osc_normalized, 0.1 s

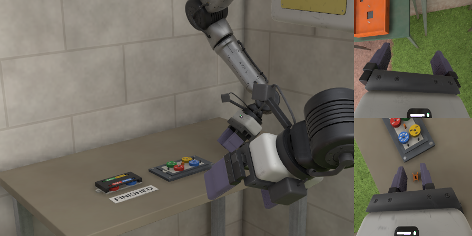R 53 -420 55, 73 -7 -68, -9 -100 0, 33. L 395 281 263, 35 -68 -65, -92 -12 -37, 94. Base. Camera 728 868 566, -36 -89 -28, -92 38 -3

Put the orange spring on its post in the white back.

[-0.002, -0.001, -0.039, 0.000, 0.000, 0.000, 0.30, 0.000, 0.000, 0.000, 0.000, 0.000, 0.000, -1.00, 0.000, 0.000, 0.000]
